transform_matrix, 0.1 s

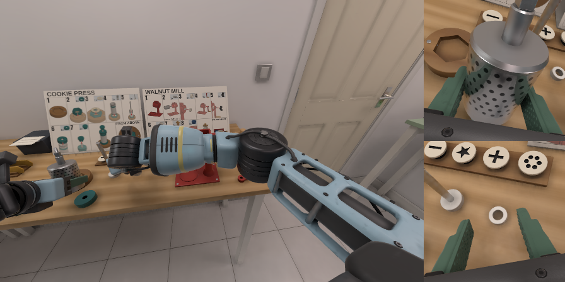R 660 110 76, 68 19 -71, 28 -96 1, 52. L 619 274 97, 81 -13 -57, -15 -99 0, 58. Base. Camera 204 -30 433, 78 -28 -55, -34 -94 0
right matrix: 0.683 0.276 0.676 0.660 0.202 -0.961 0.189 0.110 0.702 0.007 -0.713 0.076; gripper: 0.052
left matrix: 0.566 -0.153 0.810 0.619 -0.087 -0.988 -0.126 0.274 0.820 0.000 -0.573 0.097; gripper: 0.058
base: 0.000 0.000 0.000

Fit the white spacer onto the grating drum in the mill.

right matrix: 0.683 0.276 0.677 0.672 0.202 -0.961 0.188 0.112 0.702 0.008 -0.712 0.054
left matrix: 0.565 -0.153 0.811 0.619 -0.087 -0.988 -0.126 0.274 0.821 0.000 -0.572 0.097; gripper: 0.049
